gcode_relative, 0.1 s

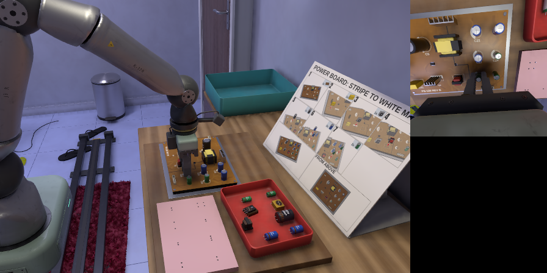R 476 32 47, 0 0 -100, 1 -100 0, 12. Base. Camera 381 -693 561, 17 85 -49, 98 -21 -1

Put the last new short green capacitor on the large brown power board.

G91 G1 X0.0 Y0.0 Z0.0 A0.0 B0.0 C0.0 S11.1
